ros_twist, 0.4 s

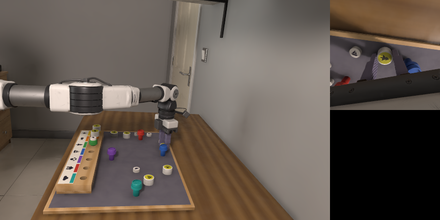R 897 4 32, 1 0 -100, 10 -100 0, 33. Base. Camera 478 -851 459, 41 87 -28, 91 -41 9

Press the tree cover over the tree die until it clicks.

twist: {linear: {x: 0.000, y: 0.000, z: 0.019}, angular: {x: 0.00, y: 0.00, z: 0.00}}
gripper: {position: 0.022}
cmd_vel: {linear: {x: 0.000, y: 0.000}, angular: {z: 0.000}}
